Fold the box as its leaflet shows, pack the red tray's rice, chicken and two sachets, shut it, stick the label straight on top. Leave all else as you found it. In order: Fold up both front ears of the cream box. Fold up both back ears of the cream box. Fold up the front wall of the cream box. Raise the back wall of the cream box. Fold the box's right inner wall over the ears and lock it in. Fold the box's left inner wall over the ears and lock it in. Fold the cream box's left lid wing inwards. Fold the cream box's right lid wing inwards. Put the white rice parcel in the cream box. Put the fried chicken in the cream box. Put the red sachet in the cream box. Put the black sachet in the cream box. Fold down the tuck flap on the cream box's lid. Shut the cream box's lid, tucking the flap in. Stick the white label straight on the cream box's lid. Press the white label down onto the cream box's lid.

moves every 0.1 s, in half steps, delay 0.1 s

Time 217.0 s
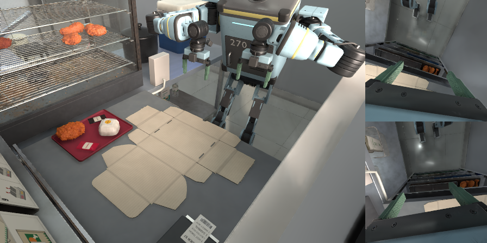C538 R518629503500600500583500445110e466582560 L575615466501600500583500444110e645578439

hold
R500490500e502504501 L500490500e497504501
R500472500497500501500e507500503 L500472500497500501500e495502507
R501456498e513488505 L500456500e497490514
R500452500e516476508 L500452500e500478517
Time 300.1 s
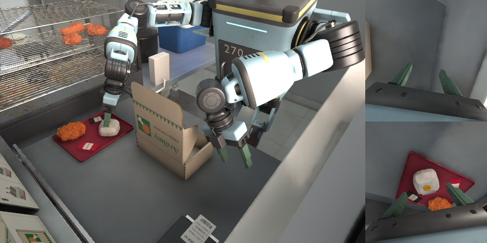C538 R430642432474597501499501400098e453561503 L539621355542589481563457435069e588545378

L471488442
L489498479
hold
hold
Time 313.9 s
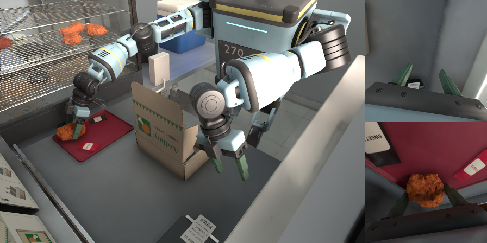C538 R390656425461588473557500418083e458581495 L533619345538590481565459436069e583548380

R500500500500500500497
hold
R497500501500500500497
hold
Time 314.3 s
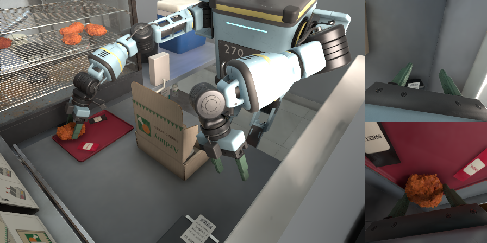C538 R390656425461588473557500418079e458581495 L533619345538590481565459436069e583548380

R500500500500500500497
hold
R500500500500500500497
hold
R500502500500500500497
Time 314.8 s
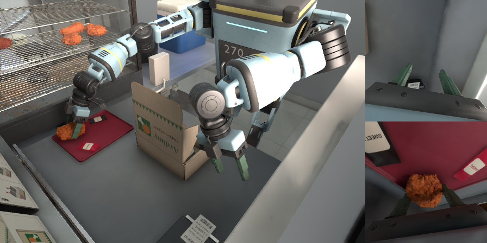C538 R390655425461588473557500418076e458581495 L533619345538590481565459436069e583548380

hold
R500500500500500500497
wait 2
R500468500
R504436501503500499497
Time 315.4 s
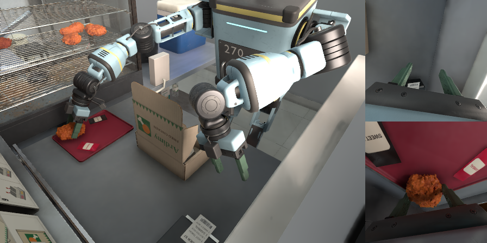C538 R390655425461588473557500418075e458581496 L533619345538590481565459436069e583548380

R523422507501506498497
R552438516502512494497e473426548
R569460522505516493497
R548482514504512495497
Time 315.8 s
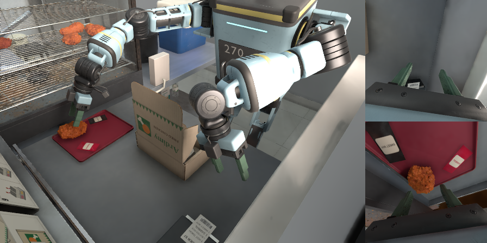C538 R397641427462589476552499415068e453568503 L533619345538590481565459436069e583548380

R519502505501504498497
R500502500500500500497
R497500501500500500497
R500500500501500498497
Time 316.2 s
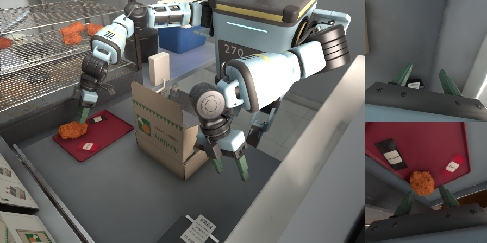C538 R401640428462590478549500413062e451564507 L533619345538590481565459436069e583548381

R502500501501500498497
R501500498500500500497
R500500500500500500496
R497502501500498500540
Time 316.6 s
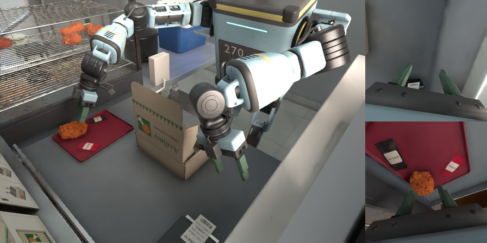C538 R402640428462590478549500413055e451564506 L533619345538590481565459436069e583548381

R472510500499484504540
R442520499495468507540
R451516500495474507538
R480506501
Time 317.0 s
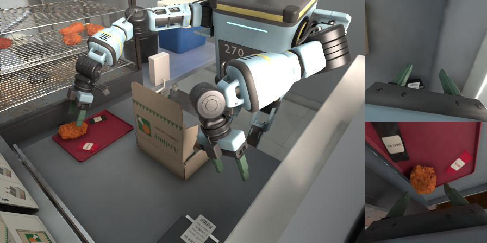C538 R394642428463589471561500421093e451567507 L533619345538590481565459436069e583548381

R498498499499498502500
hold
R500500500
hold
hold
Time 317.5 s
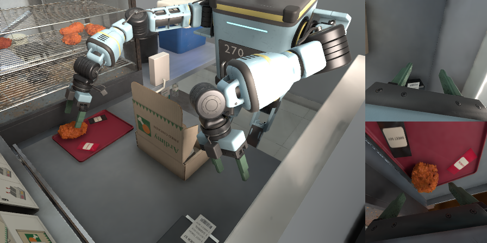C538 R393643428463588470563500422110e451569507 L534619345538590481565459436069e583548381

hold
hold
hold
R493530495
R488558491
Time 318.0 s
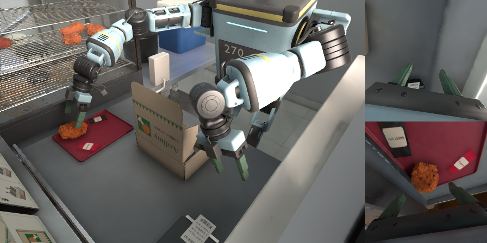C538 R393643428463588470563500422110e451569507 L533619345538590481565459436069e583548381

R492560493
R494538493
R497528497
R496528499
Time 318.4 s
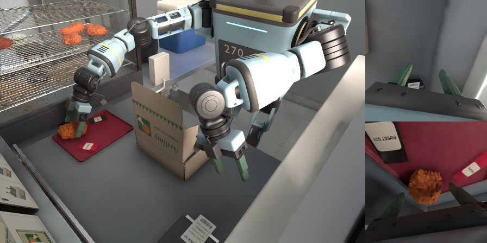C538 R391654427463588470563500422110e455577501 L533619345538590481565459436069e583548381

hold
R500506500
hold
hold
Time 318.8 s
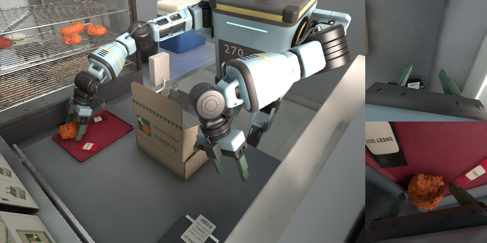C538 R391657426463588470563500422110e456580499 L533619345538590481565459436069e583548381

R500500500500500500497
hold
R500502500500500500497
hold
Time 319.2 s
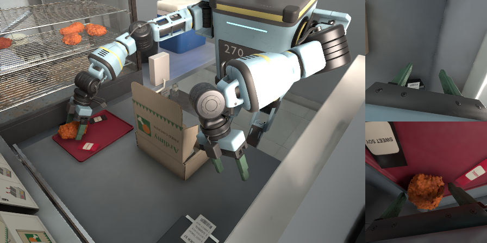C538 R391657426463588470563500422104e456580499 L533619345538590481565459436069e583548381

R500500500500500500497
hold
R500498500500500500497
hold
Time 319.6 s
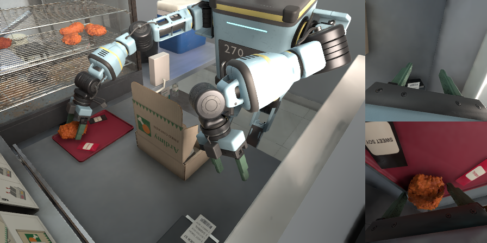C538 R391657426463588470563500422098e456580499 L533619345538590481565459436069e583548381

R500500500500500500497
hold
R500502500500500500497
hold
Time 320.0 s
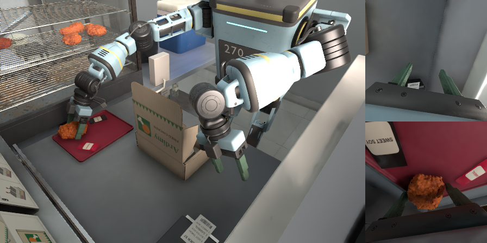C538 R391657426463588470563500422092e456580499 L533619345538590481565459436069e583548381

R500500500500500500497
hold
R501498498500500500497
hold
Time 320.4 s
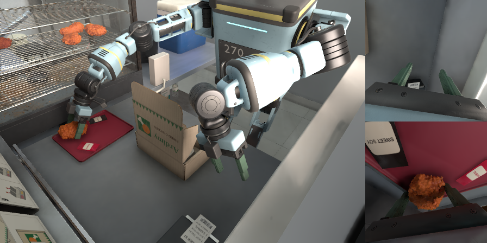C538 R391657427463588470563500422086e456580499 L533619345538590481565459436069e583548381

R501500498500500500497
hold
R501500498500500500497
hold
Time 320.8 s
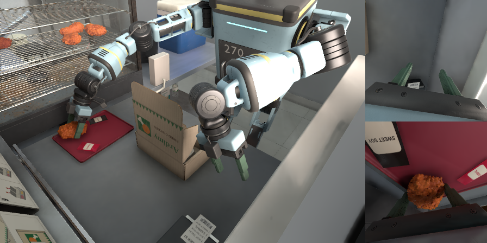C538 R391657426463588470563500422081e456580499 L533619345538590481565459436069e583548381

R503500499500500500497
hold
R502500501501500498497
hold
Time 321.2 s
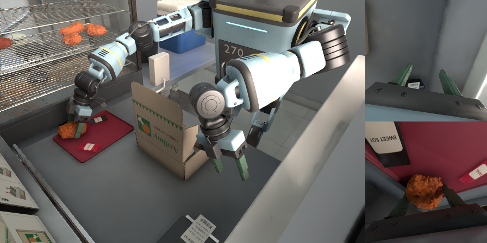C538 R391657426462588471562501422078e456580499 L533619345538590481565459436069e583548381

R501500498498500499497
R501500498498500499497
R501500498500500500497
hold
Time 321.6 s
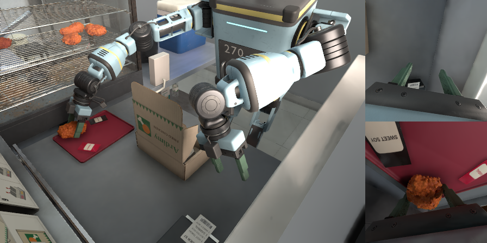C538 R391657427463588470562500422076e456580499 L533619345538590481565459436069e583548381

R503500499500500500497
hold
hold
R501468498498500499497
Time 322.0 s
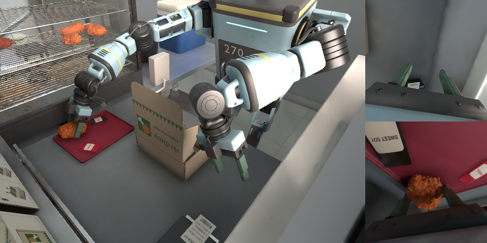C538 R391657427463588471562500422075e456580499 L533619345538590481565459436069e583548381

R504436500
R516416504500504500500
R538428512503508497497
R568452517504516495500
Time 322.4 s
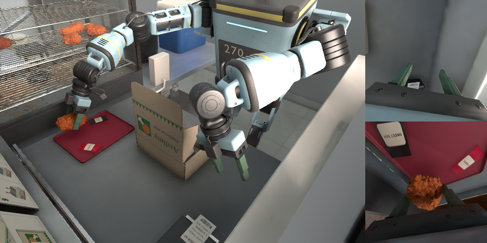C538 R394644427463588471561500421075e453572504 L533619345538590481565459436069e583548380

R596476524505522493500
R614488526505526491500e492450531
R622486529504528491500e496454522
R627486531504528491500
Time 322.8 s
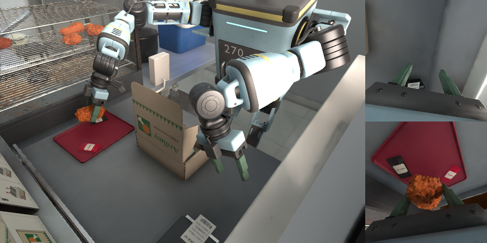C538 R414638432463591480547500412074e450560512 L533619345538590481565459436069e583548381

R629488532505528491500
R627488531504530491500
R628488530504530489500
R627488525504530491500
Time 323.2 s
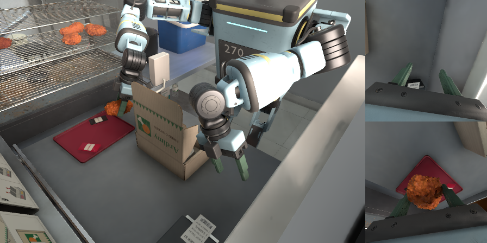C538 R442635438466593490528500404074e450554514 L533619345538590481565459436069e583548381

R628490517503532493500e515482461
R622492489503540499500e531486420
R614496454503550510500e554496375
R608502430504554519500
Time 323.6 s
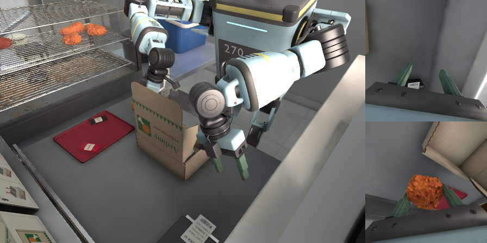C538 R467633439466594501501501400074e453550505 L533619346538590481565459436069e583548381

R602498423503556520500
R570500418502546516500
R525506407502530511500
R494526414500516506500
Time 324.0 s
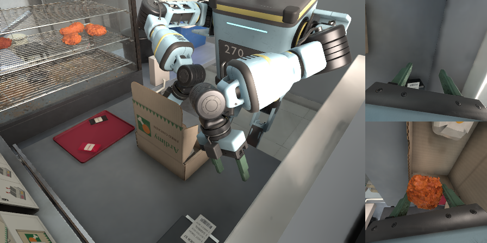C538 R485633422457589518465502406074e471554476 L534619345538590481565459436069e583548380

R482558440499506502500
R481582467
R486592486
R493580495
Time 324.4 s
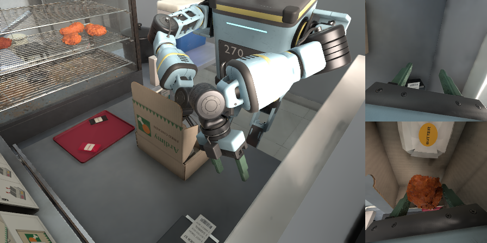C538 R482646410457588521460502408074e482565466 L533619345538590481565459436069e583548380

R496556500
R498528499
hold
R500502500
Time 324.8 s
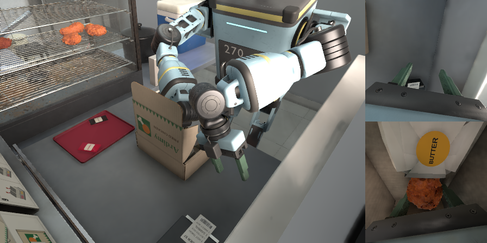C538 R482657410456588520461501408074e485573465 L533619345538590481565459436069e583548380

hold
hold
R499504502500500500515
hold
hold
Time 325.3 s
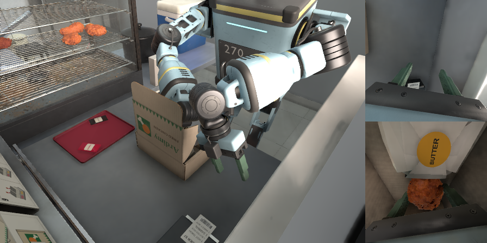C538 R482657410456588520461501408089e485573465 L533619345538590481565459436069e583548380

hold
R503470503
R509422510
R517394528
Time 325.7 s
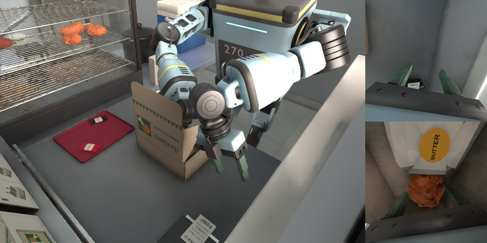C538 R482653411456588520461501408089e484572465 L533619345538590481565459436069e583548380

R526400555
R513428578501492496500
R482458592500476489500e424442580
R447480593498458484500
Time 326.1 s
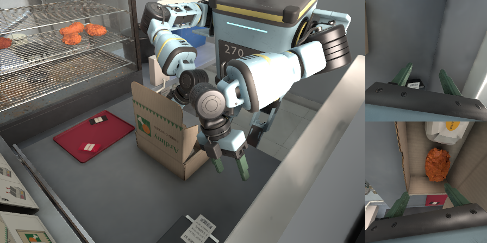C538 R485634423457589517466501406089e474557473 L534619345538591481565459436069e583548380

R420492585497446480500
R403504564499440480500
R392508530499438487500
R389514494500440496500
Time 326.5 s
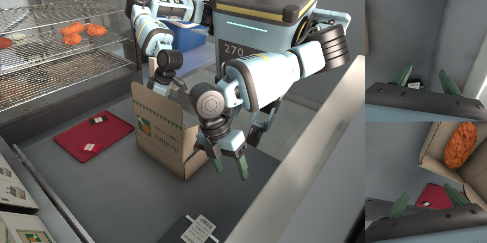C538 R468633439466594499506500400089e456550499 L533619345538590481565459436069e583548381

R390518458499446504500
R393520438496450509500e496520499
R393522432496452511500e501520485
R393522432496452511500
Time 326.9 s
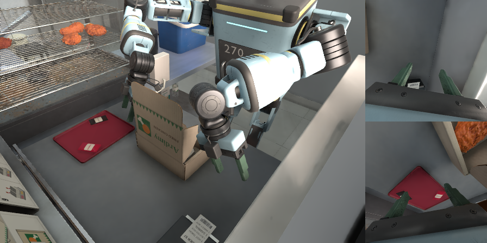C538 R445637430467593484544499410089e451554509 L533619345538590481565459436069e583548381

R395518432492452510500
R401520434492454510500
R410520440493460508500
R423516445493464506500
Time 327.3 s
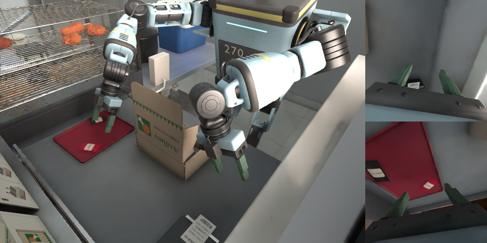C538 R422641416469590468571500430089e452561505 L533619345538590481565459436069e583548380

R451510466494476504500
R484504485
hold
hold
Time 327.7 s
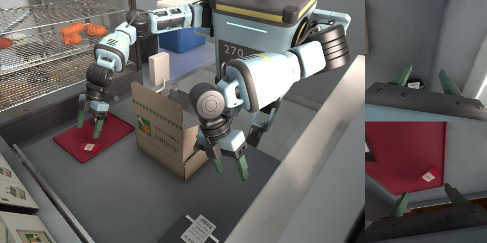C538 R414643411472588462581499441089e454569500 L533619345538590481565459436069e583548380

hold
hold
hold
R501502498
hold
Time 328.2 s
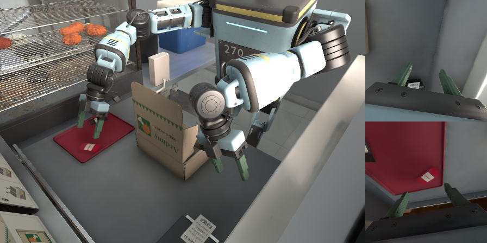C538 R414643410472588461580499441089e454569500 L533619345538590481565459436069e583548380

hold
hold
R500516496500500500460
R500534489500500500460
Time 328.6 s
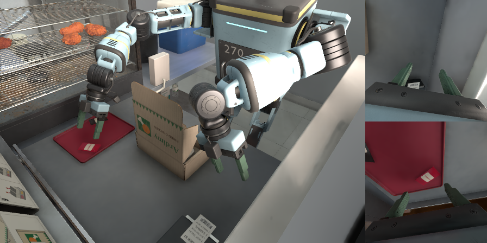C538 R414644410472588461580499440088e454569499 L533619345538590481565459436069e583548380

R501544485502500501460
R499542487501500503470
R499536491
R498530495
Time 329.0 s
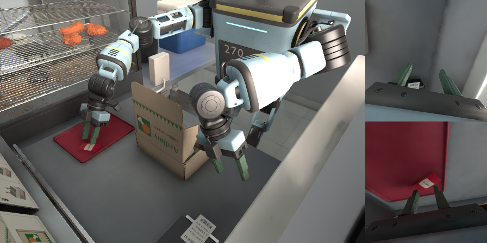C538 R414653407472588462580500441037e457575495 L533619345538590481565459436069e583548380

R497526497
R499524497
R498516499
hold
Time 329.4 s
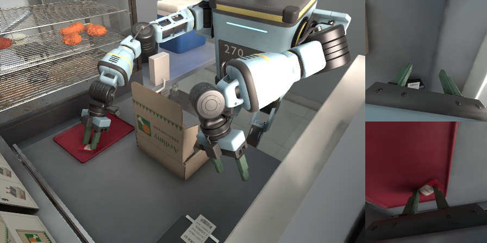C538 R413657407471588462580500440036e460579492 L533619345538590481565459436069e583548380

hold
hold
R500506500500500500490
R500506500500500500490
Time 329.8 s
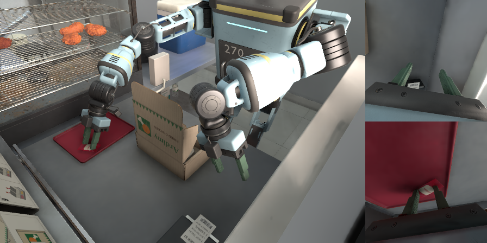C538 R413657407471588461580500440037e460580492 L534619345538590481565459436069e583548380

R500506500501500498490
R499506502503500499490
R502506501502500501490
R503506499500500500491
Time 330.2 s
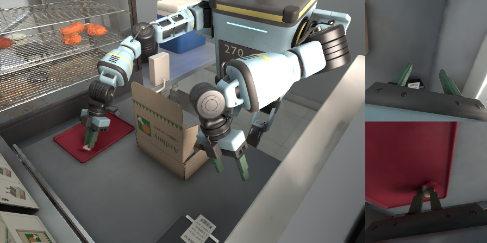C538 R413657407472588462580500440015e460580492 L533619345538590481565459436069e583548380

R502506501500500500493
R499506502500500500497
hold
R501506503501500498504
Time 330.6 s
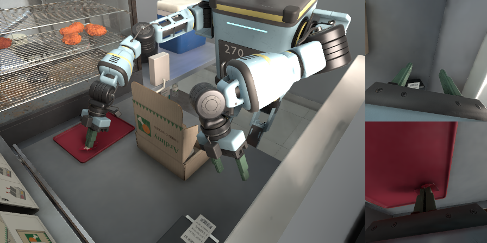C538 R413657407471587461580500440003e460580492 L533619345538590481565459436069e583548380

hold
hold
hold
R500502500500500500500
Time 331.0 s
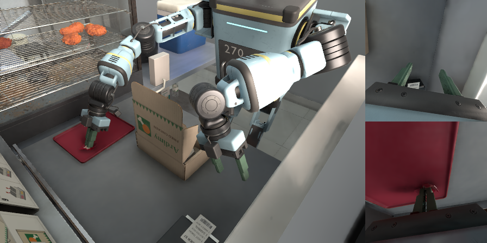C538 R413657407471588461580500440005e460580492 L533619345538590481565459436069e583548380

hold
hold
hold
R500500500
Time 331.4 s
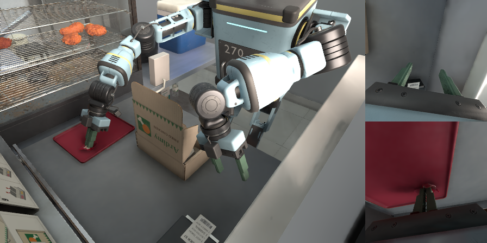C538 R413657407471588461580500440005e460579492 L533619345538590481565459436069e583548380

hold
R500496500
R500468500
R501434503
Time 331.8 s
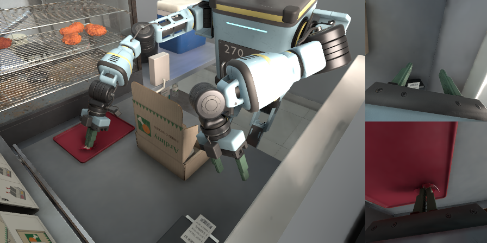C538 R413657407471588461580500440004e459579492 L533619345538590481565459436069e583548380

R513418511501502498500
R532426523503506497500
R555448540506510496500
R576470555507514494500
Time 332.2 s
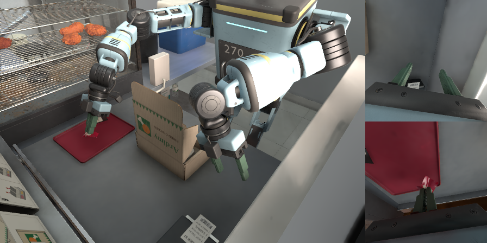C538 R417640410471588463578500438004e455568499 L533619345538590481565459436069e583548380

R592482567507518492500
R602480575510520491500
R609478580511520489500e490458543
R610478581511520489500e494460538
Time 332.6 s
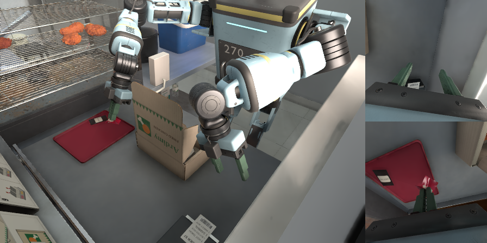C538 R438635425472592472570500428004e450558510 L533619345538590481565459436069e583548380

R613480573510520491500e498468527
R616482559508516490500e503474510
R619488520507504492500e510482474
R618496466507490494500e521494427
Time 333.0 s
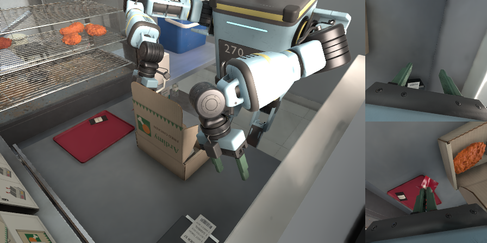C538 R462630439475595481560500420004e450550517 L533618345538590481565459436069e583548381

R614500426504480495500e534500400
R612502414503476497500e542504396
R603500409501478498500e553506396
R593502401501484498500e563512396
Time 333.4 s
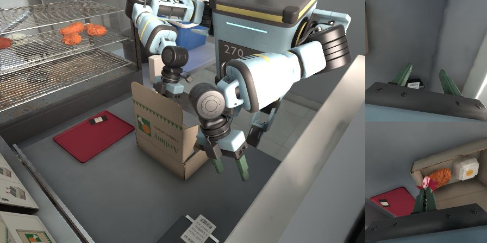C538 R486630424480596480571500430004e456549498 L533619345538590481565459436069e583548380

R581504390498490499500e573516397
R570510383
R550534403
R527566442500500500500
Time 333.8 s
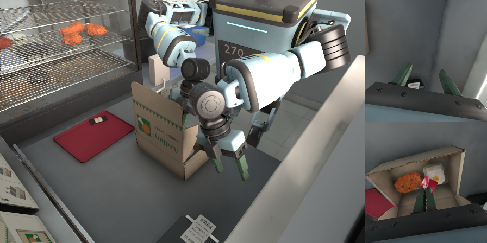C538 R502632400481596479575500434004e471553476 L533619345538590481565459436069e583548380

R506574474
R497554492
R496528500
R499512502
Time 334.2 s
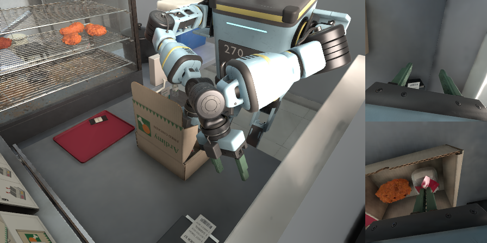C538 R504645395481596479575500434004e479563469 L533619345538590481565459436069e583548380

hold
hold
hold
hold
